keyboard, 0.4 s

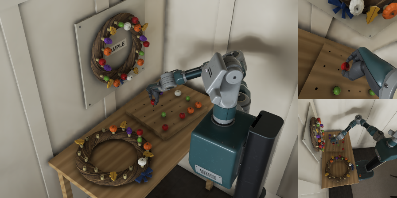R 30 1218 1511, -3 100 2, -51 -3 86, 16, tips 15 24 124, 15 68 125, 7 44 65, -10 41 58, -22 40 53. Base. Camera 1317, 0 62 78, 100 0 0

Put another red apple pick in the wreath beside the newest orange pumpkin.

> a55 r42 s54 x15
